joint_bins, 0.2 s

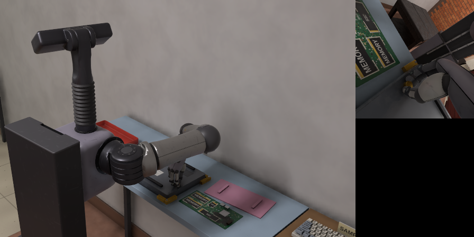R joints 96 24 63 83 125 94 42, 420 -74 42, 0 0 -100, -99 -15 0, 9, tips 14 28 104, 20 49 106, 5 50 106, -9 36 47. Torso joints 745. Base. Camera -711 -957 991, 71 56 -43, 63 -78 3

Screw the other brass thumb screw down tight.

126 153 132 140 143 93 186 0 128 128 128 128 128 128 128 128 128 128 128 128 129 128 128 128
